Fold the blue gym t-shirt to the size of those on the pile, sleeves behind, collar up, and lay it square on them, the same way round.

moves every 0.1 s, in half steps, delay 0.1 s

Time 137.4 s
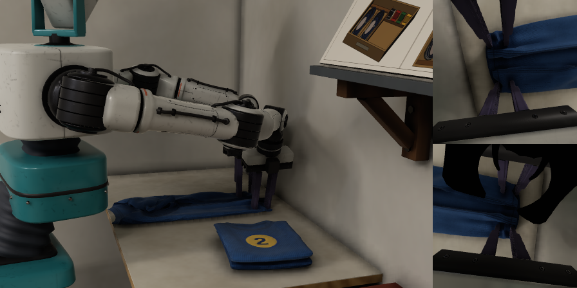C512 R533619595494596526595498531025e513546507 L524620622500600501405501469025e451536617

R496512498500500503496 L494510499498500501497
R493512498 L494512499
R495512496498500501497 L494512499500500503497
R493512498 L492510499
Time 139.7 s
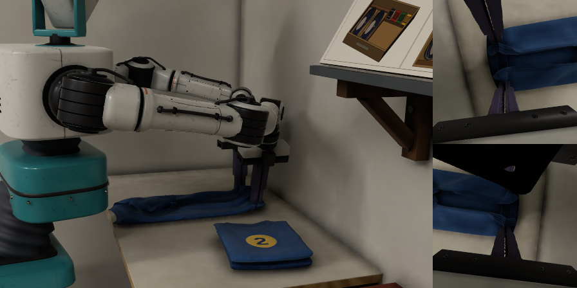C512 R530614593492597525595500531003e515544504 L520614622500600500405500470004e447532624

R496484495 L497482500
R498486497498500501500 L497486500
R499490498 L496490501
R499494498 L498494501
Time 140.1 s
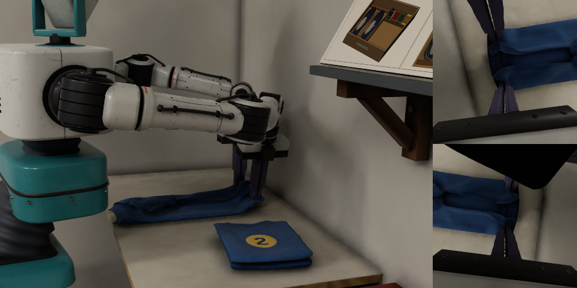C512 R529610592492597524595500531003e516543503 L520611621499600500405499470004e446530625

hold
hold
hold
R497496500 L496496501
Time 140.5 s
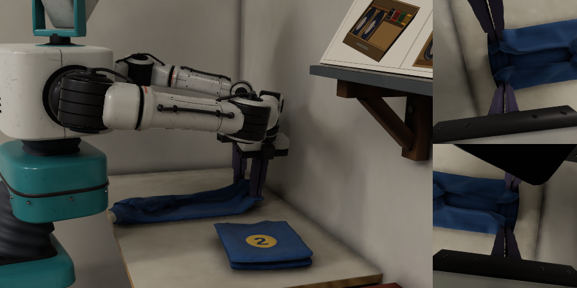C512 R529610592492597524595500531003e516542503 L520610622499600500405499470004e446529625

R494490499 L492488499
R493484498 L492484499
R490482497 L490484497
R489482495 L490482497
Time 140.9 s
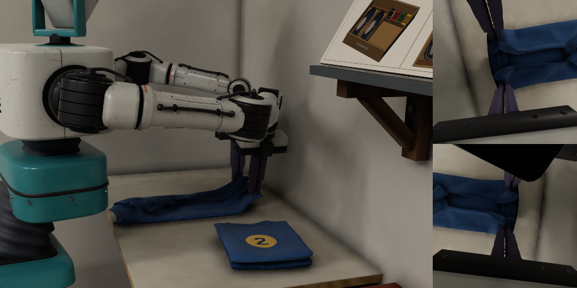C512 R528607592492597524595500531003e516541502 L518608621499600500405499470004e445528627

R489482495 L489480498
R488480497 L488480497e485480511
R486478495 L486480495
R485478493 L485478496
